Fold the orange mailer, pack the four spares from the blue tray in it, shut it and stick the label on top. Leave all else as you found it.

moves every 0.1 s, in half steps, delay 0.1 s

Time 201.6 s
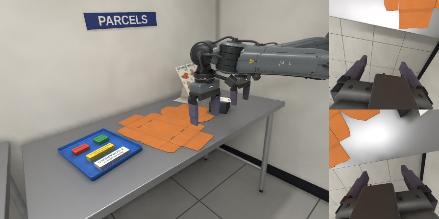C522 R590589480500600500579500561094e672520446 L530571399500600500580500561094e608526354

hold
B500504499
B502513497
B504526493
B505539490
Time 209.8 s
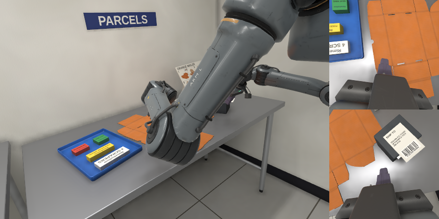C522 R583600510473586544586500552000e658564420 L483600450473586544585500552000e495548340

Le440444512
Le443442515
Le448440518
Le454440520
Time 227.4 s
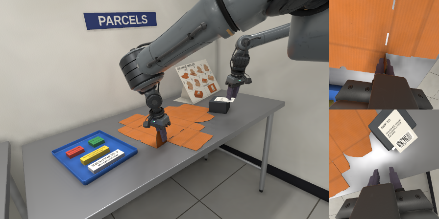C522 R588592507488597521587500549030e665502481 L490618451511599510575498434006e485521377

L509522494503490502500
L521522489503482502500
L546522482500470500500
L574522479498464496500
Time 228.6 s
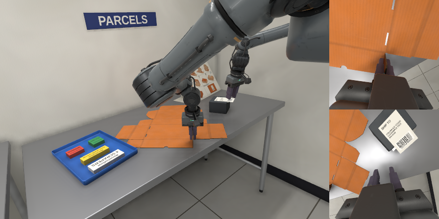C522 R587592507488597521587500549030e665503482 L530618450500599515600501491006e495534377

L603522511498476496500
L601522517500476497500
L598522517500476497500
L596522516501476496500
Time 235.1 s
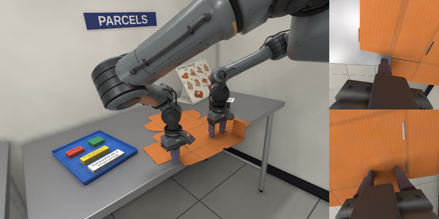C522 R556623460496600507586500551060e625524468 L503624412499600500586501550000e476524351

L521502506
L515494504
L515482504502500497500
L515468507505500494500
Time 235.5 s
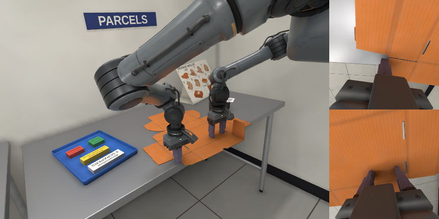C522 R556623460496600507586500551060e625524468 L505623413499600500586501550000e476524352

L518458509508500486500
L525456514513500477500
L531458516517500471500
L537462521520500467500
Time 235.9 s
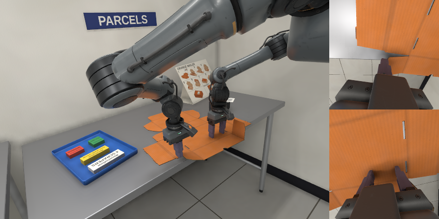C522 R556623460496600507586500551060e625524468 L507614414510599506585488551000e473520345

L535472520517502471500
L500502500504502495500
L463534476487500523500e501500518
L455552473479500534500
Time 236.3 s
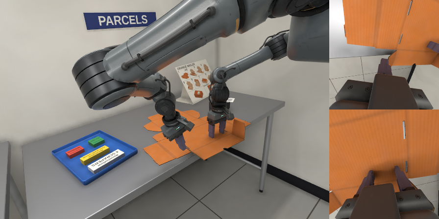C522 R556623460496600507586500551060e625524468 L508612415519597512584477549000e472519342

L464554478480500533500
L481536488489500521500
hold
hold
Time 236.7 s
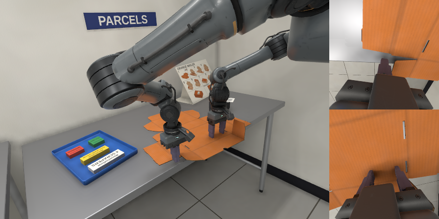C522 R556623460496600507586500551060e625524468 L502621411500600501586499550000e474522349

hold
L509510502500498500500
L519518505
L527514508
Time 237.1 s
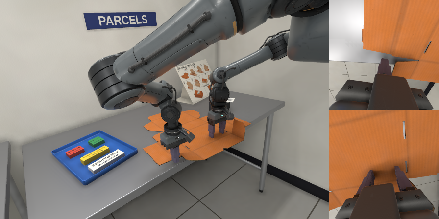C522 R556623460496600507586500551060e625524468 L503622411500600501586500551000e475524350

L526498512500498497500
L528472516508498486500
L533448520517500475500
L543446526521500466500
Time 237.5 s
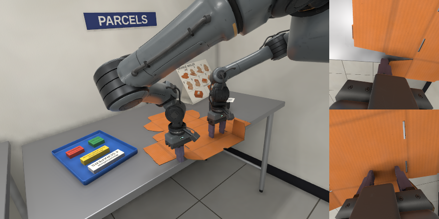C522 R556623460496600507586500551060e625524468 L508619414507600505585492552000e474522348

L549454528521500463500
L554466531515500474500
L557480534508500486500e505506516
L560502536505500494500e513514535
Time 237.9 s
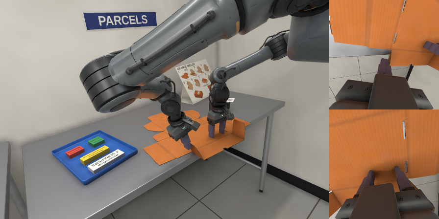C522 R556623460496600507586500551060e625524468 L519610421528595517581467549000e474522345

L554520531501500498500
L546530525496500509500
L539534522489500517500
L529536515488500519500
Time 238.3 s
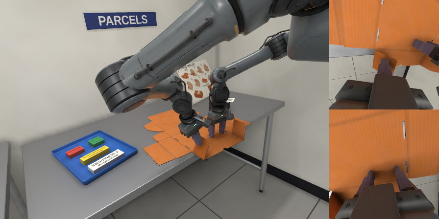C522 R556623460496600507586500551060e625524468 L531614428525596516582471549000e480528357

L518534509489500517500
L508522503493500512500
L500504500
L484476495
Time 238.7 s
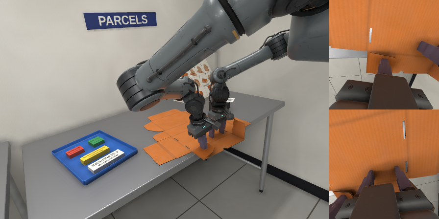C522 R556623460496600507586500551060e625524468 L534620430515598509584483551000e484530364

L471454495
L460458507
L457474520498500503500
L455482526
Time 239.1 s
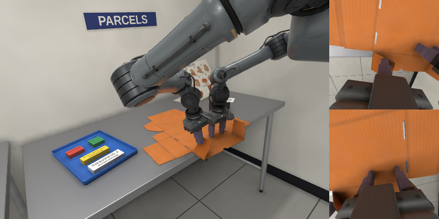C522 R556623460496600507586500551060e625524468 L527612431514599509584483551000e481526364

L458484526498500503500
L472492514
hold
hold
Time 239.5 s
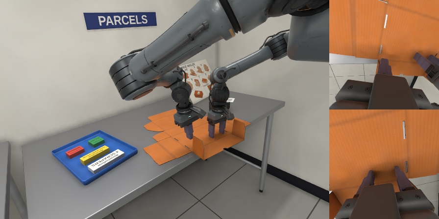C522 R556623460496600507586500551060e625524468 L520609435512599508585485551000e480523366

hold
L500500497
hold
hold
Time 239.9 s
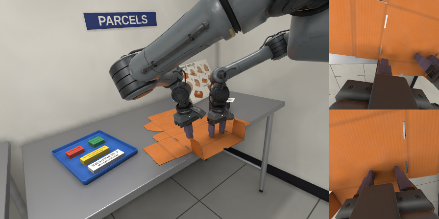C522 R556623460496600507586500551060e625524468 L520609435512599508585486551000e480523366

R507484523503500502460 L464510518502500507500
R515458549506500505460 L426518537507500513500e497488510
R520452579509500504460 L412516549509498514500e496484509
R526466591508500503500 L409510546509498514500e497486510
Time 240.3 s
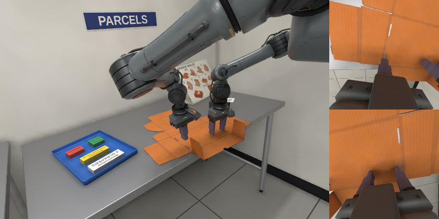C522 R557619465494599509586500551060e628521471 L512611439507599510585489551000e480522367

R531480591506500505500 L411510540508500516500
R530486593506500505460 L411510540508500516500
R529496597508498503468e531478516 L412510543509498514500
R525504599508498503500e521482511 L413512542509498514500
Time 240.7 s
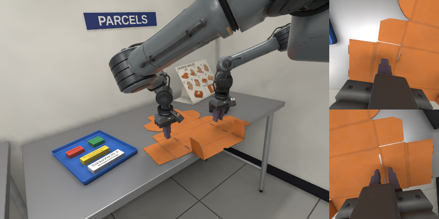C522 R564613488491598515586500551020e639514477 L490614450495598517586496551000e480519371

R524510597506500505500e520490507 L426526537506498512500
R525514592506500505500 L447542530504500508500
R521530581 L474532518
R511544561 L494512505
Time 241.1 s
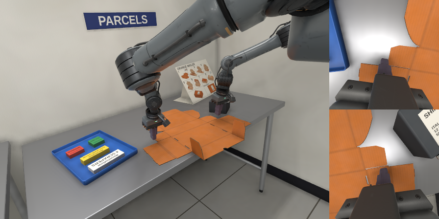C522 R570615510488597520586500552000e641514478 L475620458488597521586500552000e484521376

R501542528502500501500 L500510500
R498528506 L503518500
R501514498 L506516499
R500504500
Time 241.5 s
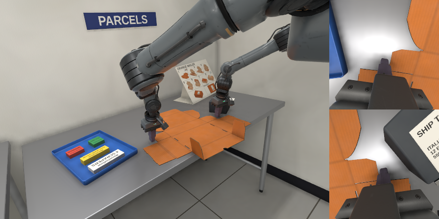C522 R570623515487597520585500552000e638517476 L475623458487597521586500552000e485522377

hold
hold
R488504493 L510504507
R478506486 L520504513
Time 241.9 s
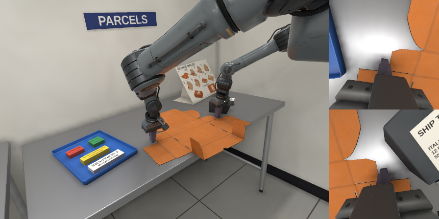C522 R570623515488597521585500552000e638517476 L475623458487597521586500552000e485522377

R477506485 L522504514501500498500
R484504488 L512502507
R487496490 L509494504
R487484490 L509482504
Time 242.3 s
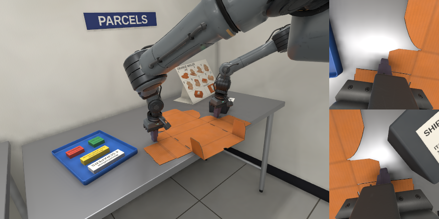C522 R568623514489597521586499552000e636517475 L477623459487597520585501552000e486522378

R486466489497498508500 L513466510505500494500
R481456488492500514500e528476516 L517456513508500486500
R474456485486500522500 L526456515515502477500
R467458480481500531500 L531458519519502469500e476490466
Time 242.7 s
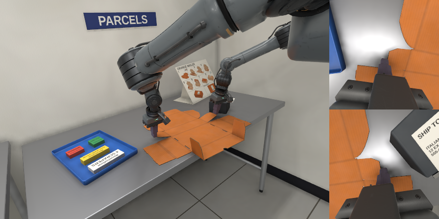C522 R566614513481597516585508552000e642513478 L479614461495597526585491552000e482520373

R462464474479500534500 L537464521520500467500e482494474
R468474476483498529500 L535474520517500471500
R507504500498498503500 L495504494502500497500
R546532525514500475500 L453530472486500525500
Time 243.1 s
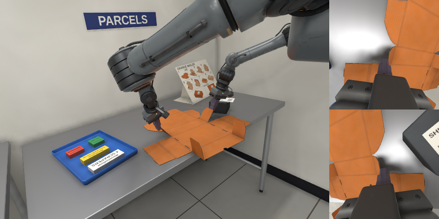C522 R563610511466594507582526550000e648513479 L483610462509594534582474550000e479519369

R549550532521500466500 L449548471479500534500
R537554524520500467500 L463554479480500533500
R521536509513500480500 L483538487487500520500
R506512502
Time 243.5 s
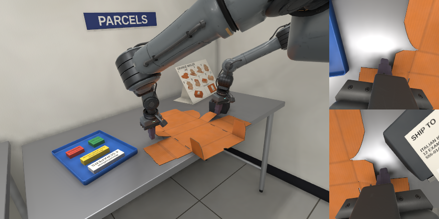C522 R571620516487597520585501552000e640516477 L475620458489597521586499552000e483521375

L497500500
hold
L500500500
hold
hold
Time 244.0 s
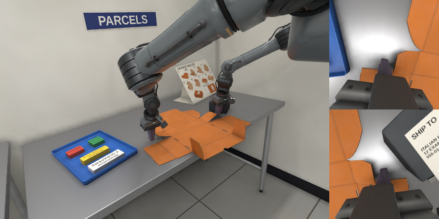C522 R571620516487597520585500552000e640516477 L474620458488597521585499552000e484521375

R498498503
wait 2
R500500500
hold
R498502499 L500502500
R495510496 L506510502
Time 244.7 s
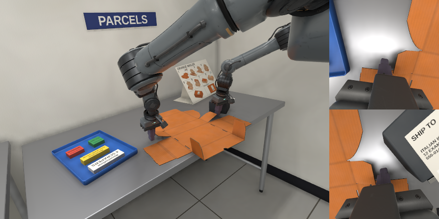C522 R571620516487597520585500552000e639516477 L474620458488597521585499552000e484521375

R492518491 L514518505
R485512486 L520512510
R477498485499502502500 L525498514501500498500
R472472484493502512500 L527470518509500489500
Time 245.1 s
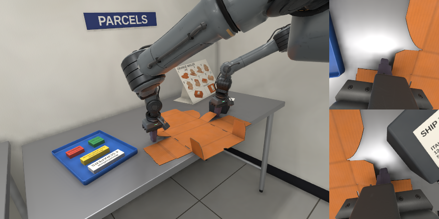C522 R568622514487597520585500552000e637517475 L478622459488597521585499552000e486522377

R464450478485500526500e542480517 L533448523517502475500
R456446472479500534500 L543446526521502466500e474488468
R453452472478500536500 L547454528521500463500e482492471
R446466469485500526500 L553466533515500474500
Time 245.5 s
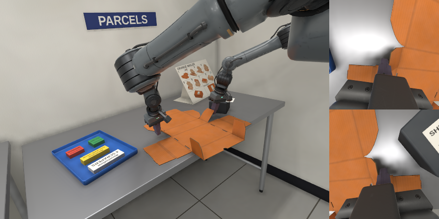C522 R562614510472595511584519551000e643514478 L484614463504595531584480550000e482520372

R443480466492500514500 L557482534508500486500
R440500464 L559500535
R446518469 L553518533
R453530472505500494500 L547530528497500508500
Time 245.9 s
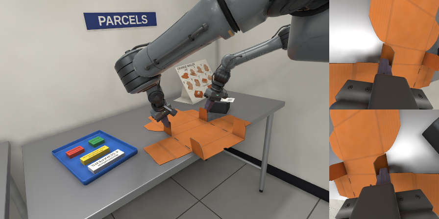C522 R549609503460591504581534548000e642516477 L496609470516591538580466548000e483522374

R464534478509500484500 L539536522491500516500
R473536482512500481500 L528536516487500520500
R481534488512500481500 L517534511488500519500
R492522494507500488500 L509522504494500511500
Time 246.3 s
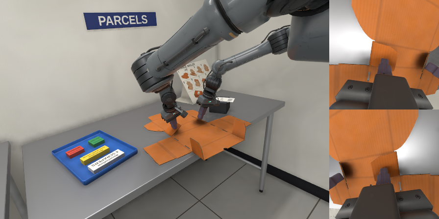C522 R540617497470595510584521550000e624519470 L505617476505595531584479550000e494525386

R498502499 L501502498
R515474504e524482518 L491474488
R530454503e546472532 L484454475499500502500
R540460493498498496500 L488460460494500501500
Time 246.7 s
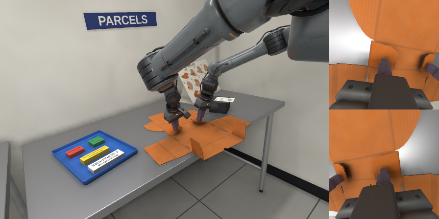C522 R542615497473596512584517551000e628516473 L504615474502595530584482551000e491523383

R545476477496498492500 L499476452491502498500e469484474
R547484471494498491500 L504484445490502497500
R542486474493500492500 L502486448490502500500
R525490487496500495500 L500492470493500500500
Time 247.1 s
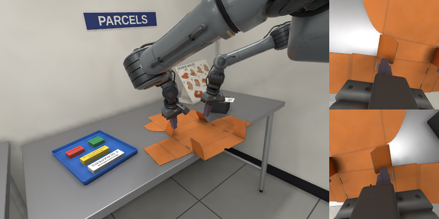C522 R552609493478597509585514551000e636514477 L504609464503597524585485551000e485521377

L500498490
R500500500
L500500500
hold
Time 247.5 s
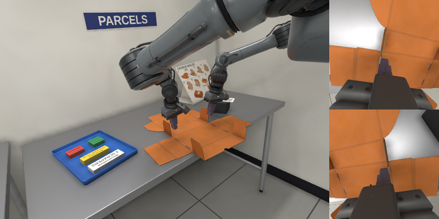C522 R554609492480598508585513551000e636514477 L504609461503597522585486551000e484520377

hold
hold
hold
R488502486503466502540 L533500483500528510532
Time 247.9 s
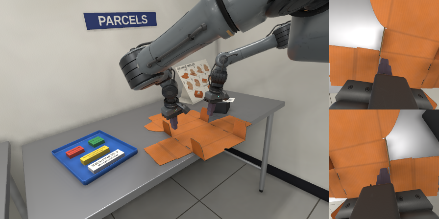C522 R554609492480598508585514551000e636514477 L504609461503598522585486551000e484520377

R475504471508432506540 L567500465498554519500
R470508467511420509540e490486503 L580500455496562522500
R468512473510418510540e482484501 L578500454496564522500
R464514478508418509540 L574500456499564522500
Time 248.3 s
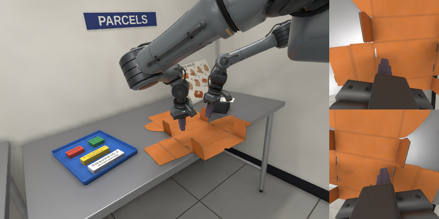C522 R548610486472596502550513586003e634511477 L518609453498598520599499515005e485520378

R466516479510420507540 L575502454499562522500
R467522480511420509540 L579504452496562522500
R471526483511420509540 L581504456496562522500e524500534
R479532489511420509540 L583506460497562520500e534502541
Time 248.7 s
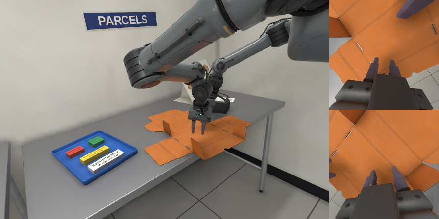C522 R541615481469594490490507599061e624511474 L535609443491597521593515467032e489521383

R486538495510426507500 L585510462497562520500e546508545
R497536498506454505500 L590512465496562522500e557508554
R501528498 L590516468497558520500e566494565
R503516500 L570538478499542514500e559502548
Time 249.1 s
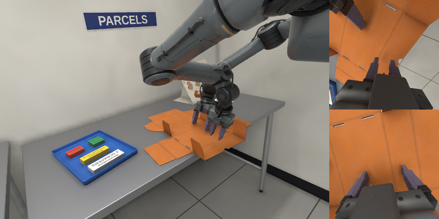C522 R538621480470594482449500586094e616512470 L551611436486596524568526432032e497522391

L542560484500526510500e545520520
L520558490499512504500
L506540499
R502512501 L492520514
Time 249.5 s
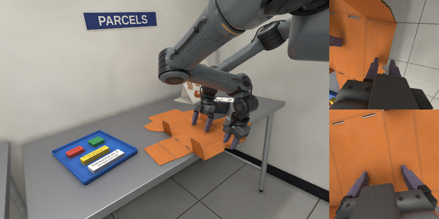C522 R538622480470594482448500586094e616512470 L563623432484595527549531418032e507525397

L487504520
L487488517
L493474510
L494458511
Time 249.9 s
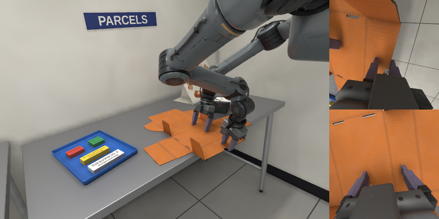C522 R538622480470594482448500586094e616512470 L561623435484595526549531418032e506524397

L492448514
L486446522497500498500
L481448531494500495500e483462512
L477454540492498494500
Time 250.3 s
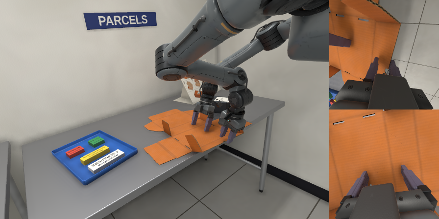C522 R538622481470594482448500586094e616512469 L559614437485596525549529418033e504520398

L473462545491498496500
L471476548489500494500
L473492545487500490500
L480504533490498493500
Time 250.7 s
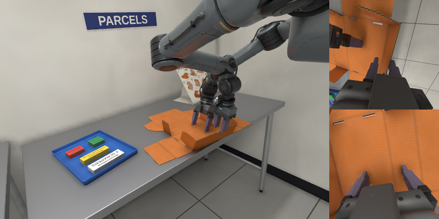C522 R538622481470594482448500586093e616513470 L554606447491598515550518415032e502513400

L488516516
L495536506498500499500
L497552500498500499480
L502554491488498493500
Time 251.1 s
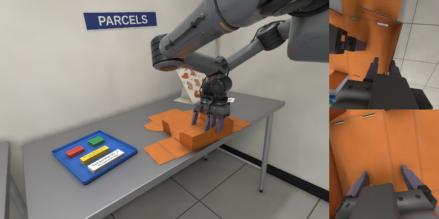C522 R538622481470594482448500586093e616513470 L552610450494599511550512415033e503514400

R504512495500500500500 L509568482479498489500
R504502498 L504500498502500501510
L504492498502500501515
L497488508503500500500
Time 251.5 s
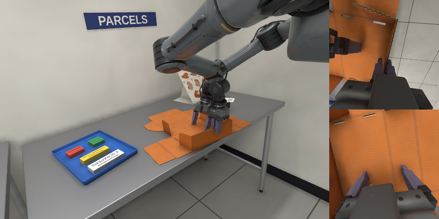C522 R538622481470594482448500586094e616513470 L553612449496600506551507414013e504516400

hold
L500498500
hold
hold
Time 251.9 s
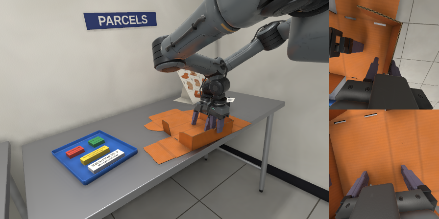C522 R538621481470594482448500585093e616512470 L553610450496600507550508414032e503515400

hold
R502510497 L495496506506500505496
R502516497 L490498513513498510500
R502516497 L493518510510498507500
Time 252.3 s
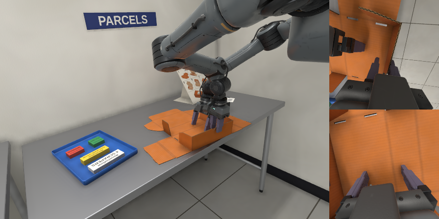C522 R538622481470594482448500585094e616513470 L552610451494599511550512415029e503515400

L496538502502500501481
L502532494491500496500
L500516493484498491485
R504516495 L502510491484498491500
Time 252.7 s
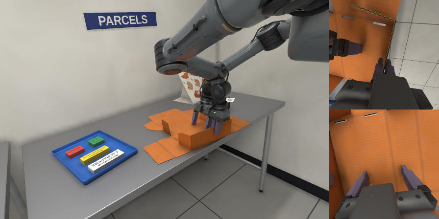C522 R538622481470594482448500586094e616513470 L553614450497600506551507414007e505517400

L500508493488498493500
hold
hold
hold
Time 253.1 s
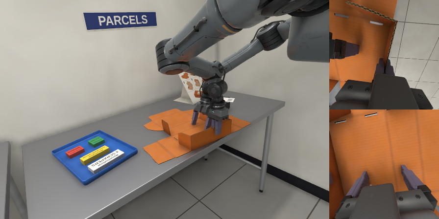C522 R538622481470594482448500586094e616513470 L553614450500600501551501414007e506517401

R522492524515502497500
R537470556532504494500
R526468585538506494500
R504484594535504494500
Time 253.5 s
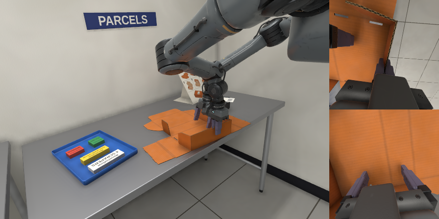C522 R543617492474597501450486585094e620507474 L553614450499600501551502414007e506517401

R518498585522502497500e494490501 L498508496498500499500
R548504569511502499500
R549504532
R527504491 L502508497
